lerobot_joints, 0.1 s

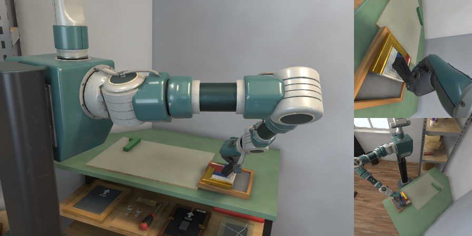R joints 109 67 -146 104 -1 10 31, 534 -253 929, 61 -2 -79, 9 100 4, 11, tips 16 28 124, 16 63 126, 7 45 62, -10 43 55, -22 42 50. Torso joints 760. Base. Camera -389 -577 1428, 80 50 -33, 54 -84 3
{"j1.pos": 108.9, "j2.pos": 67.5, "j3.pos": -145.6, "j4.pos": 104.3, "j5.pos": -1.3, "j6.pos": 10.3, "j7.pos": 30.8, "grip.pos": 11, "thumb_x.pos": 15.9, "thumb_y.pos": 28.2, "thumb_z.pos": 124.1, "index_x.pos": 16.1, "index_y.pos": 62.8, "index_z.pos": 125.6, "middle_x.pos": 6.8, "middle_y.pos": 44.8, "middle_z.pos": 62.4, "ring_x.pos": -10.1, "ring_y.pos": 43.2, "ring_z.pos": 55.4, "little_x.pos": -22.0, "little_y.pos": 41.7, "little_z.pos": 50.4, "t1.pos": 759.8, "forward.pos": 0.0, "left.pos": 0.0, "turn_left.pos": 0.0}

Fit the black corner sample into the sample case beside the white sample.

{"j1.pos": 97.4, "j2.pos": 67.5, "j3.pos": -131.7, "j4.pos": 88.7, "j5.pos": -15.1, "j6.pos": 33.3, "j7.pos": 34.1, "grip.pos": 0, "thumb_x.pos": 17.9, "thumb_y.pos": 44.0, "thumb_z.pos": 119.3, "index_x.pos": 18.2, "index_y.pos": 46.5, "index_z.pos": 120.2, "middle_x.pos": 6.8, "middle_y.pos": 44.9, "middle_z.pos": 62.4, "ring_x.pos": -10.3, "ring_y.pos": 43.5, "ring_z.pos": 55.2, "little_x.pos": -21.6, "little_y.pos": 41.7, "little_z.pos": 50.4, "t1.pos": 759.6, "forward.pos": 0.1, "left.pos": 0.0, "turn_left.pos": 0.0}
